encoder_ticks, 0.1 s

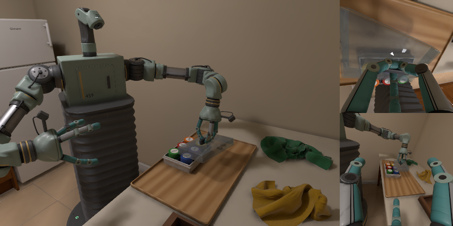R joints 42 40 -26 93 -75 92 -165, 472 -123 1065, -14 99 -7, 96 11 -27, 142, tips 0 -82 147, 71 41 147, -71 41 147. L joints 74 65 -72 102 -119 99 -22, 488 341 926, 10 -23 -97, 87 -45 20, 6, tips 0 8 145, 7 3 141, -10 -14 145. Torso joints 352. Base. Camera 1115 -216 1384, -80 48 -37, 52 86 -1
2530,2505,1750,3108,1195,3093,174,142,0,-82,147,71,41,147,-71,41,147,2894,2782,1228,3210,694,3173,1795,6,0,8,145,7,3,141,-10,-14,145,352,0,0,2048

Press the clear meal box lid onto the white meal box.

2530,2505,1751,3110,1195,3093,174,142,0,-82,147,71,41,147,-71,41,147,2907,2724,1222,3044,677,3166,1773,17,0,-15,130,-16,9,125,15,10,123,352,0,0,2048
